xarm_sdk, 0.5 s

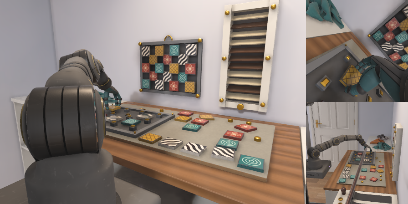R 570 412 48, 1 0 -100, 100 0 1, 51, tips 12 6 104, 18 70 105, 4 70 105. Base. Camera -114 -268 270, 82 53 -21, 54 -84 -1
arm.set_servo_cartesian([570.1, 412.4, 48.4, 179.4, 0.2, 90.0])
arm.set_gripper_position(540)
arm.move_thumb(12.1, 6.2, 104.4)
arm.move_index(17.8, 69.6, 105.1)
arm.move_middle(3.6, 70.3, 104.9)
base.move(0.0, 0.0, 0.0)

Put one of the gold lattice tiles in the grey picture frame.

arm.set_servo_cartesian([571.2, 413.5, 31.7, 179.4, 0.1, 90.0])
arm.set_gripper_position(546)
arm.move_thumb(12.0, 5.2, 104.4)
arm.move_index(17.8, 70.9, 105.1)
arm.move_middle(3.6, 71.6, 105.0)
base.move(0.0, -0.1, 0.0)
